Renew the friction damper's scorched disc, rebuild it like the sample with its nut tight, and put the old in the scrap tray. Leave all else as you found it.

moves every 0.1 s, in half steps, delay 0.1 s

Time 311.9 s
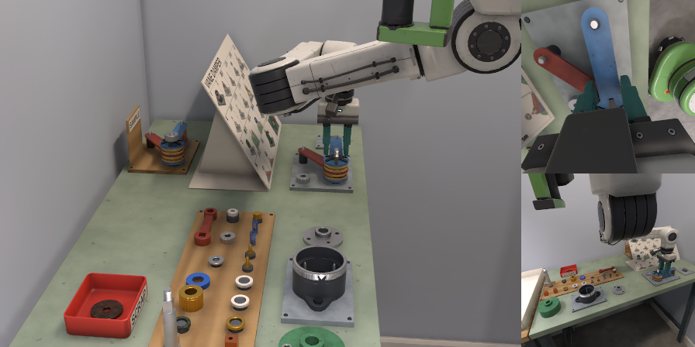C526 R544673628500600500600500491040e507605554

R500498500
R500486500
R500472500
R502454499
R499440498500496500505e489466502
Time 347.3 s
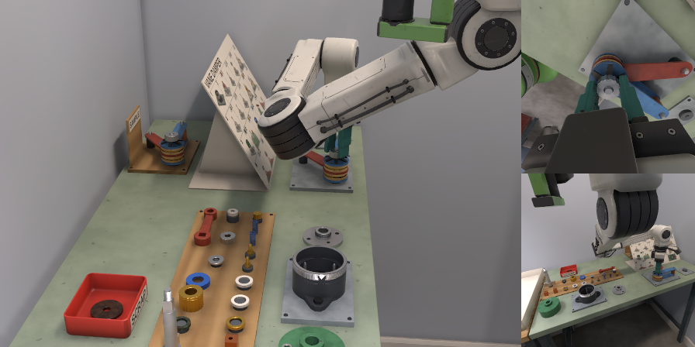C526 R543668617500600500436500577033e512620541

R501500502500610500500
R500500500500622500500e476452506
R500500500500622500500
R500500500500622500500e482454509
R500500500500622500500
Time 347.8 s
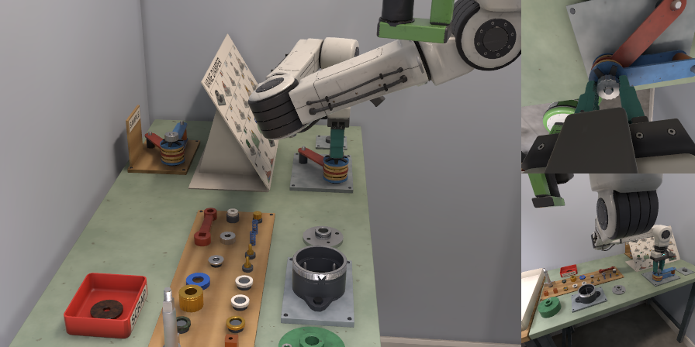C526 R543668617500600500530500595033e506608543

R500500500500622500500e485456510
R500500500500624500500
R500500500500624500500e488460510
R500500500500622500500
R499500498500622500500e491464508
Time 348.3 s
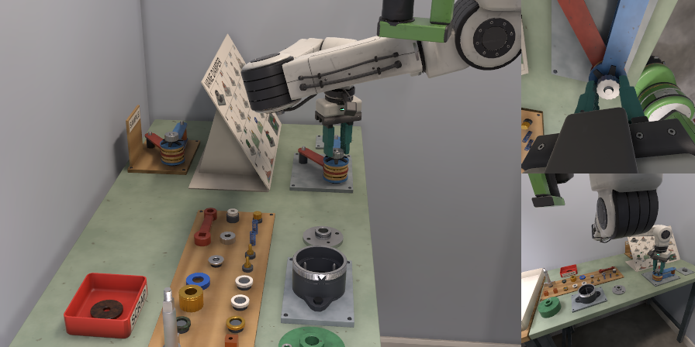C526 R543668617500600500600500503033e503598546

R499500498500622500500
R499500498500622500500e494466509
R499500498500622500500
R499500498500624500500e496466512
R497500499500624500500
